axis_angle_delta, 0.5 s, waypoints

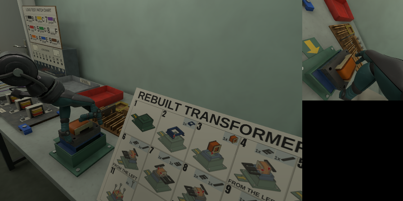R 650 -199 107, 0 -35 -94, 99 10 -4, 93, tips 15 -8 122, 24 120 110, 4 102 123, -8 31 79, -18 32 70. Base. Camera 416 -563 402, 79 45 -42, 53 -84 8

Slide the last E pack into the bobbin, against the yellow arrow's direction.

position: 0.1 -0.2 1.7; thumb: 0.0 -0.1 0.0; index: 0.0 -1.5 0.8; middle: 0.1 0.3 0.0; ring: 0.0 0.0 0.0; little: 0.0 0.1 0.0
base: 0.0 0.0 0.0
